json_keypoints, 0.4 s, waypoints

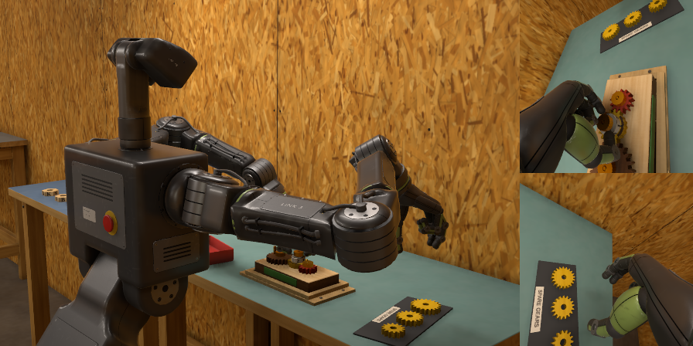R 427 -396 1040, 3 -1 -100, 94 -35 4, 67, tips 15 6 124, 24 88 125, 6 88 125, -10 40 66, -21 39 59. L 439 -51 926, -1 0 -100, -52 86 0, 17, tips 17 -25 106, 17 -69 108, 6 -44 74, -10 -40 66, -21 -39 59. Base. Camera -696 -1158 1453, 66 72 -20, 74 -67 0
{"right": {"points": [422.8, -394.2, 1160.3, 386.3, -380.9, 1038.8, 467.4, -410.9, 1041.9], "thumb": [15.0, 6.2, 124.4], "index": [23.9, 87.9, 125.4], "middle": [6.4, 87.7, 125.4], "ring": [-9.6, 39.9, 65.8], "little": [-20.8, 39.0, 59.2]}, "left": {"points": [439.5, -50.8, 1046.3, 429.3, -34.8, 926.4, 448.3, -66.4, 926.2], "thumb": [16.7, -24.7, 106.3], "index": [16.9, -69.5, 107.9], "middle": [6.3, -43.7, 73.9], "ring": [-9.7, -40.4, 65.9], "little": [-21.0, -38.7, 59.4]}, "base": [0.0, 0.0, 0.000]}

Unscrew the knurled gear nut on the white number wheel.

{"right": {"points": [422.9, -393.9, 1160.8, 386.5, -380.6, 1039.3, 467.5, -410.6, 1042.5], "thumb": [15.2, 5.9, 124.4], "index": [23.8, 88.1, 125.4], "middle": [6.4, 88.0, 125.4], "ring": [-9.8, 39.9, 66.1], "little": [-21.5, 39.0, 58.9]}, "left": {"points": [441.6, -51.0, 1047.1, 441.5, -33.3, 927.0, 441.3, -70.6, 927.3], "thumb": [16.5, -24.8, 106.3], "index": [16.9, -68.7, 107.7], "middle": [6.3, -43.7, 73.7], "ring": [-9.7, -40.4, 65.6], "little": [-20.7, -38.6, 59.4]}}
